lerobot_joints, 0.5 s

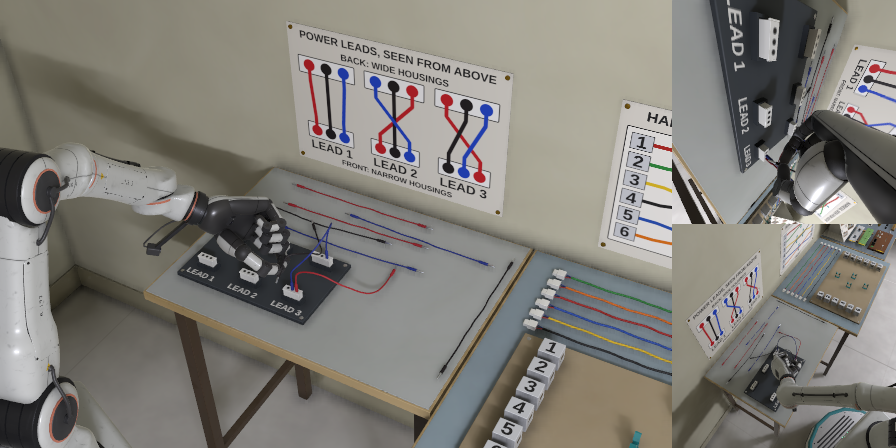R joints -34 16 117 -91 64 12, 591 85 865, 18 -89 -43, 86 35 -38, 0, tips 25 55 154, 27 75 156, 9 64 89, -14 61 79, -31 60 72. Torso joints 380. Base. Camera -66 -1007 2030, 45 62 -64, 78 -62 -6
{"j1.pos": -34.2, "j2.pos": 15.9, "j3.pos": 117.4, "j4.pos": -90.8, "j5.pos": 63.7, "j6.pos": 11.8, "grip.pos": 0, "thumb_x.pos": 24.5, "thumb_y.pos": 55.4, "thumb_z.pos": 154.2, "index_x.pos": 27.2, "index_y.pos": 75.0, "index_z.pos": 156.5, "middle_x.pos": 9.2, "middle_y.pos": 63.6, "middle_z.pos": 88.9, "ring_x.pos": -14.1, "ring_y.pos": 61.3, "ring_z.pos": 79.5, "little_x.pos": -31.1, "little_y.pos": 59.8, "little_z.pos": 71.9, "t1.pos": 379.7, "forward.pos": 0.0, "left.pos": 0.0, "turn_left.pos": 0.0}

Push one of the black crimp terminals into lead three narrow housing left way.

{"j1.pos": -36.2, "j2.pos": 17.2, "j3.pos": 127.1, "j4.pos": -119.6, "j5.pos": 71.4, "j6.pos": 47.3, "grip.pos": 0, "thumb_x.pos": 25.5, "thumb_y.pos": 64.3, "thumb_z.pos": 149.3, "index_x.pos": 27.6, "index_y.pos": 67.2, "index_z.pos": 152.2, "middle_x.pos": 9.2, "middle_y.pos": 63.6, "middle_z.pos": 88.8, "ring_x.pos": -14.3, "ring_y.pos": 61.7, "ring_z.pos": 79.2, "little_x.pos": -30.5, "little_y.pos": 59.8, "little_z.pos": 71.9, "t1.pos": 379.7, "forward.pos": 0.0, "left.pos": 0.0, "turn_left.pos": 0.0}
